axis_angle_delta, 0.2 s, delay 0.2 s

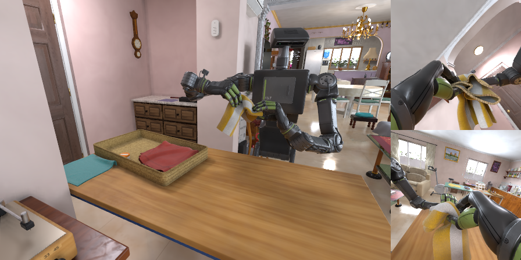R 476 -129 1156, -36 56 -74, 25 83 50, 8, tips 26 35 124, 19 61 127, 4 56 126, -13 49 122, -28 50 109. L 447 -52 1123, 11 -99 6, 8 -5 -100, 4, tips 15 -33 125, 22 -52 126, 4 -52 126, -12 -47 122, -28 -49 109. Base. Camera 1286 94 1295, -84 -44 -31, -46 89 -1

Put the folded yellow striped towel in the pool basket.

right position: 0.0 -0.7 -0.7; rotation: 0.85 0.52 0.00 1.4; gripper: 0.0; thumb: -0.8 2.2 -0.8; index: 0.0 -1.8 -0.7; middle: 0.1 -0.6 -0.3; ring: 0.0 0.0 0.0; little: 0.0 0.0 0.0
left position: -0.1 -0.1 0.6; rotation: 0.81 0.59 -0.04 13.8; gripper: 0.0; thumb: 0.2 -2.3 -0.8; index: -0.2 1.2 -0.5; middle: 0.0 0.5 -0.2; ring: 0.0 0.1 0.0; little: 0.0 0.0 0.0
base: 0.0 0.0 0.0
